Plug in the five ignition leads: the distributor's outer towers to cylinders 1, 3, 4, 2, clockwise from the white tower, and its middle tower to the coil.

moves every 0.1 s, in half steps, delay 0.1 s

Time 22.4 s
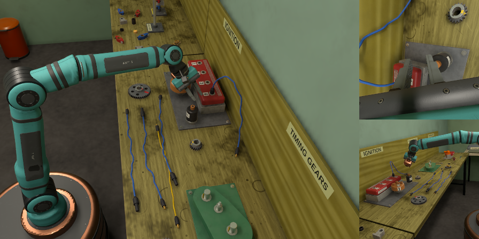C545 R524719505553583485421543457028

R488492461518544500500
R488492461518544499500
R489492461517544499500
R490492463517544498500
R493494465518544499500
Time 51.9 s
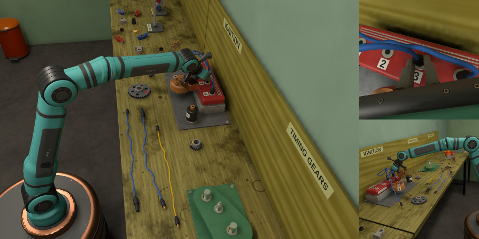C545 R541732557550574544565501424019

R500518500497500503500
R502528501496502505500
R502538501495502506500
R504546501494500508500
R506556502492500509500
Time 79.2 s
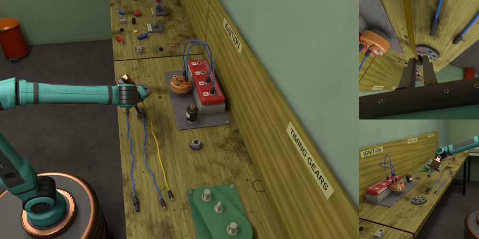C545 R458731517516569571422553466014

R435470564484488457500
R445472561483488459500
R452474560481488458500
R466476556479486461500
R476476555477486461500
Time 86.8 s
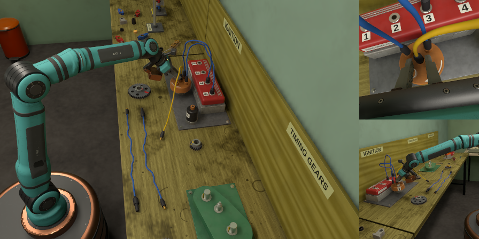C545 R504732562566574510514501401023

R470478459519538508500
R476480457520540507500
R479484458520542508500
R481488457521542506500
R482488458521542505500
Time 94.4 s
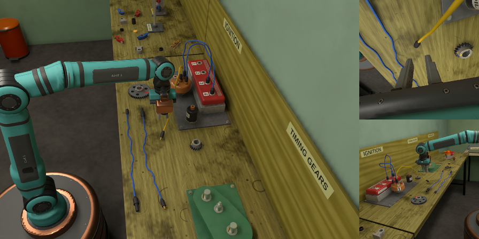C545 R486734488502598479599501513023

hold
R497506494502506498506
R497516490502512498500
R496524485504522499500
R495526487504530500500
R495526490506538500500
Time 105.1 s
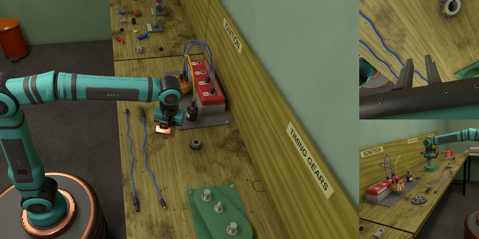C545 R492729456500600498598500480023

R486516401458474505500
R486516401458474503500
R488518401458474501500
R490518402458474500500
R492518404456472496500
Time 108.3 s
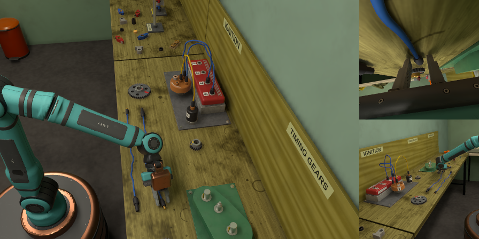C545 R489760398524567430595500533026

R500502500
hold
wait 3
R500480500501500496500
R500456500502500494500
R503420503504498489500
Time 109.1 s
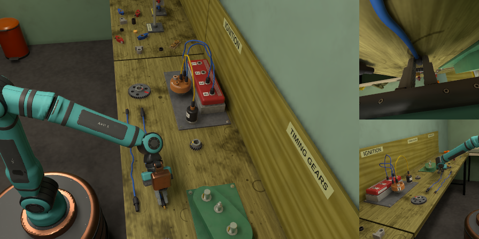C545 R489760398524567430595500533014

R504394506507498486500
R509376510509496480500
R512372513512496479500
R515368518512496477500
R516366521515496476500
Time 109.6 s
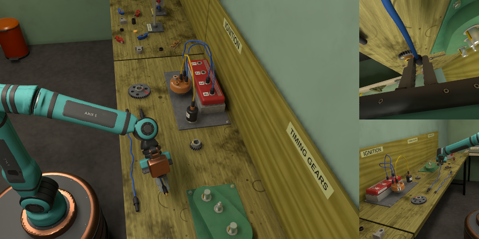C545 R491737399534568435593486534014

R519362524518496475500
R521362525521496473500
R524360528522496474500
R524362528523494474500
R525360531524494475500
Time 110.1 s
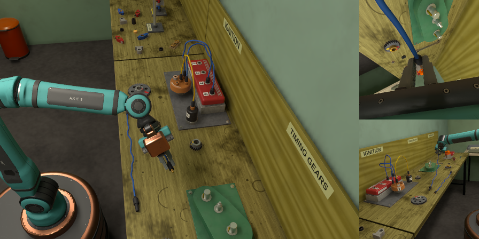C545 R495707405548569446588465533014

R523360530526494476500
R524360533529496479500
R524362532530496481500
R523362536532496482500
R523364539534494482500
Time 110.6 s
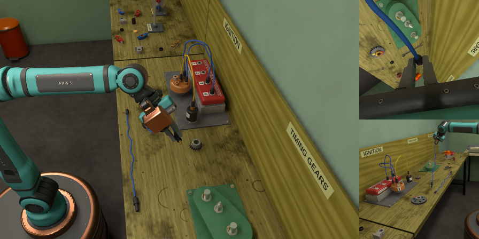C545 R501678412561570462579445526014

R522370551537494482500
R521382564542494485500
R517404583544494489500
R513428599547494492500
R510464615549494496500
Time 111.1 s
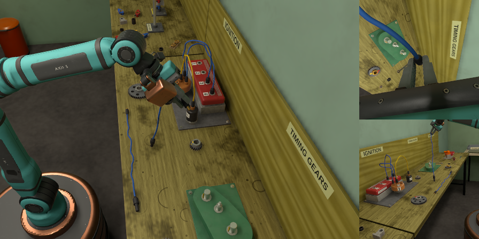C545 R506653425569571485572432511014

R505494627548494500500
R499524634546494503500
R495546636542496506500
R491562633539496508500
R490572632535496510500
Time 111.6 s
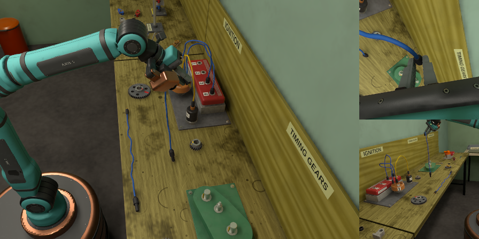C545 R507654452569571512572432490014

R489576628535496512500
R487578627533496514500
R489578626533496517500
R487578626529496517500
R487578625529496519500
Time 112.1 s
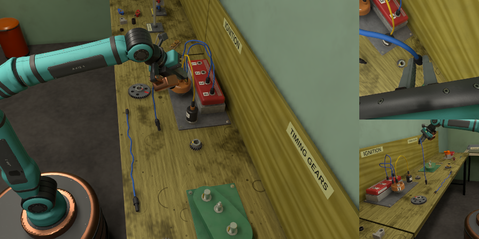C545 R505670480562572531579443476014

R488578626528496521500
R487578625527496523500
R487578625526496525500
R486578624524496525500
R486576624522496526500
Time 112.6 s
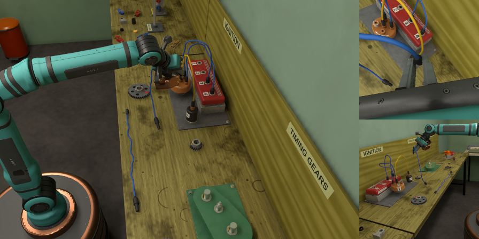C545 R503687507550573547587462468014

R486580623521496526500
R488580622519498527500
R487580618517498528500
R489578613514498527500
R490578604512496525500
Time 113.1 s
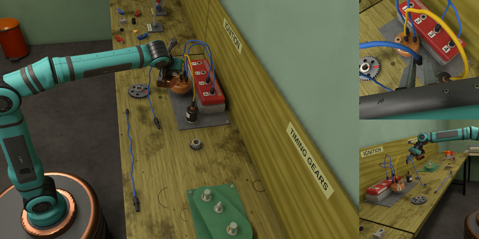C545 R501703533535574558592484465014

R492576597508498522500
R496578582507498519500
R501578566
R504568545503498508500
R505552530
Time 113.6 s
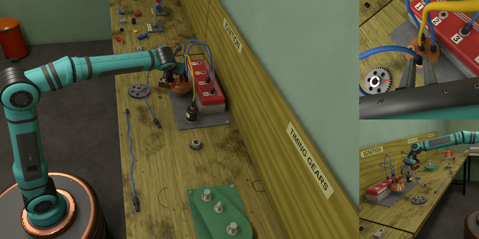C545 R501720552523574563594499466014

R503528514
hold
hold
hold
hold
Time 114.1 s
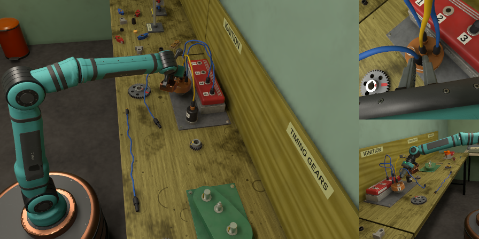C545 R502726555522575563594500467014

hold
hold
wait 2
R499508496502502499500
R499522498504502501500
R499530498
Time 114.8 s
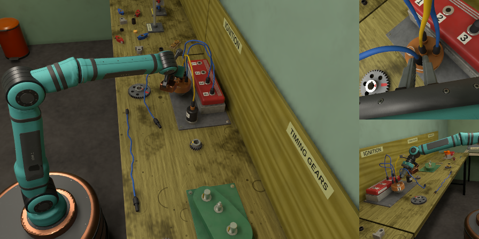C545 R502727555523574563594500466014

R499530498
R497520497
R495510498
R497502497
R501502497498500501500
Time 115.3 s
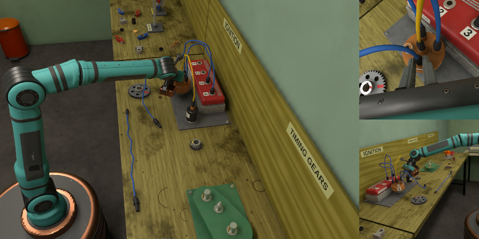C545 R502732555523573564594501466014

R502504499
R501506502
R498506501
R497508499
hold
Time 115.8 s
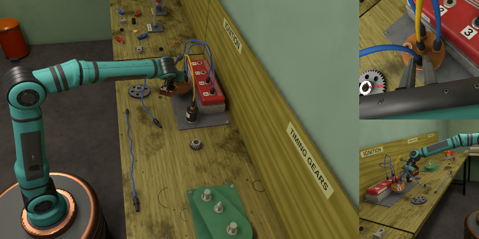C545 R502733555523574564594501466014

hold
hold
R500518500494500502500
R500530500492500503500
R501530502
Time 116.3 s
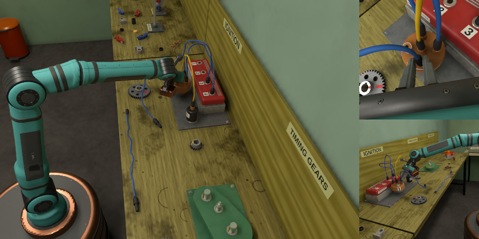C545 R502733555523574564594500466014

R500524500
hold
hold
R500512500496500501500
R499504498498500501500
R497498499
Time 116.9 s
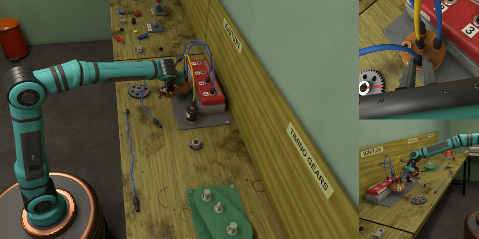C545 R502734555523574564594500466014

R497492499500500500500
hold
R499490496
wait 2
R499490496502500499510
R499490496502500499509
hold
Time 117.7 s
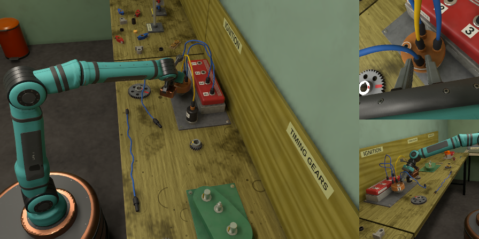C545 R502733555522574564594501466024

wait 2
R497498499
R494494489496498501500
R488490472491496503500
R478480446483492506500
R470474420475490507500
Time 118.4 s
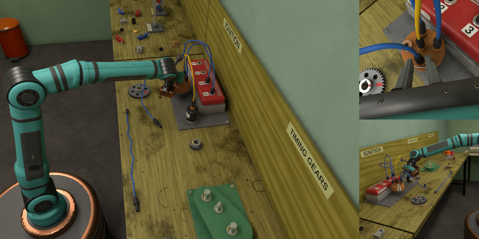C545 R501733554521575563594501467023

R462470401467486509500
R457470392461484510500
R454474388457484511500
R454480390457484510500
R453486392457482509500
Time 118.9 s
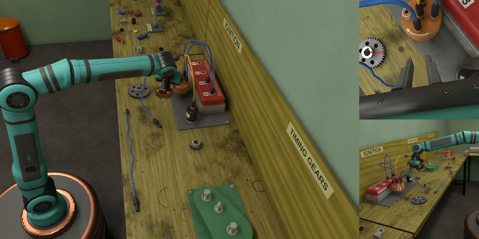C545 R493728534511589545597500476023

R453494398457482508500
R454502403454482507500
R454510408454482506500
R454516414454482504500
R454522417456482503500
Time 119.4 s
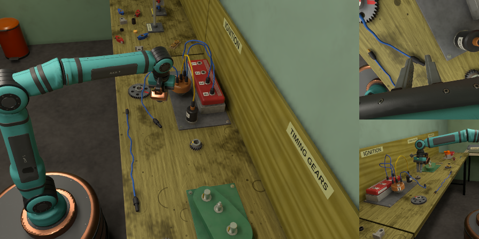C545 R484727513502599516599500489023

R455526422456484502500
R458528426458484502500
R466528439466486501500
R475530456476490500500
R486524476486494500500
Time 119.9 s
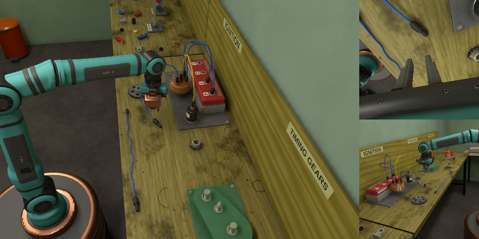C545 R476732497500599488600500500023

R492514490
hold
hold
hold
R498508508498496500511
R497516518494492500500
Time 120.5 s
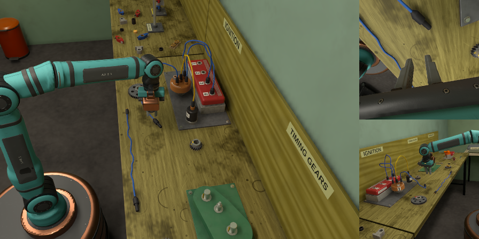C545 R473736493501598479600500504023

R497522524486484499500
R499522524480476497500
R498520522476470496500
R500516518474466495500
R499514516475466494500
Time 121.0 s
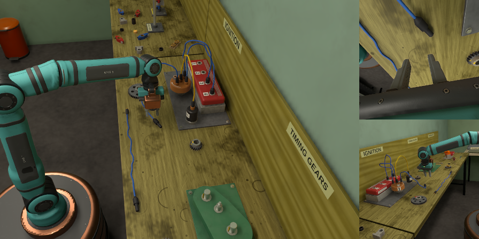C545 R473740498505595470599500516034

R501514515475466493500
R502514515476466489500
R503512516474466489500
R504512517475466488500
R503514517475466487500
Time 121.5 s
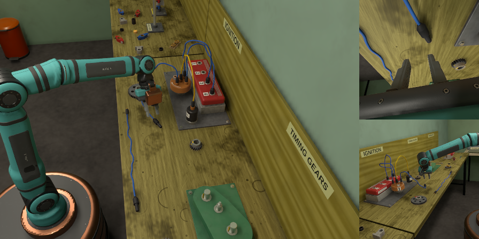C545 R474744502520587455591500541034

R503516520480468487500
R501514522482472487500
R499516523488480490500
R498518523493488493500
R498514516
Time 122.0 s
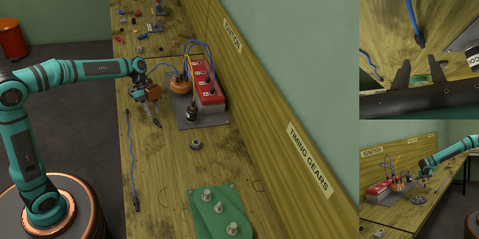C545 R475747506538577448580501560034

hold
hold
hold
R502512494
R506528492502500501500
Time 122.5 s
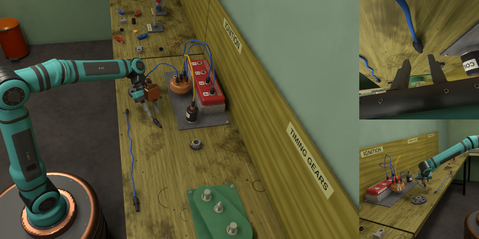C545 R475750509540576448579500562034

R509542489
R509542489
R506538489502500501500
R505532491
R503520492
